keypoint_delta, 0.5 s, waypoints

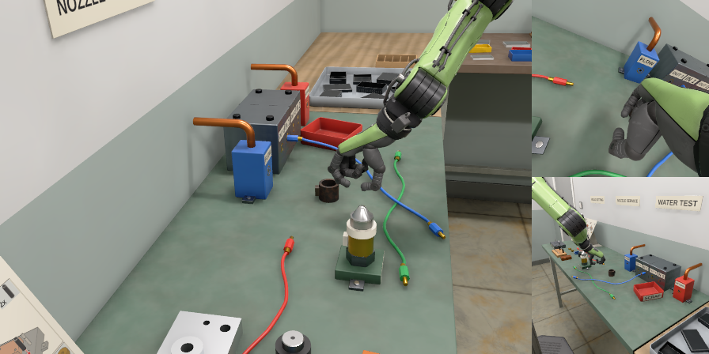R 148 492 901, -3 99 -12, -83 4 55, 11, tips 17 28 107, 17 66 108, 6 44 74, -10 40 66. Base. Camera 1417, -2 45 89, 100 5 0

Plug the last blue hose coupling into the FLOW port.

R553516487543488485542495452t500500500i500500500m500500500r500500500 B500500500
